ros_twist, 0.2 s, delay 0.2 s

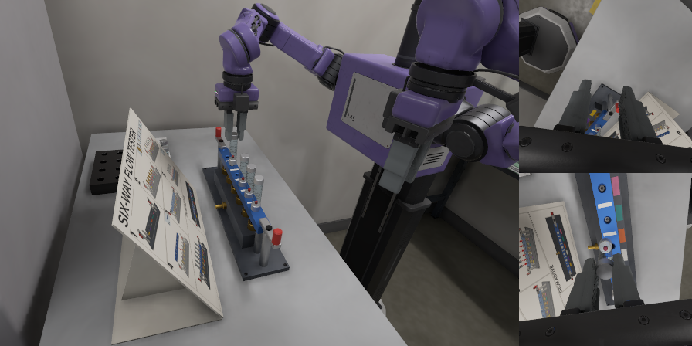R 492 -73 220, 0 -1 -100, -100 8 0, 20. L 397 331 327, 0 0 -100, 95 31 0, 36. Base. Camera 749 561 534, -40 -75 -53, -90 42 10

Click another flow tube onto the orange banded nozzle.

right_twist: {linear: {x: 0.000, y: 0.000, z: 0.000}, angular: {x: 0.00, y: 0.00, z: 0.00}}
right_gripper: {position: 0.001}
left_twist: {linear: {x: 0.000, y: 0.000, z: 0.000}, angular: {x: 0.00, y: 0.00, z: 0.00}}
left_gripper: {position: 0.036}
cmd_vel: {linear: {x: 0.000, y: 0.000}, angular: {z: 0.00}}
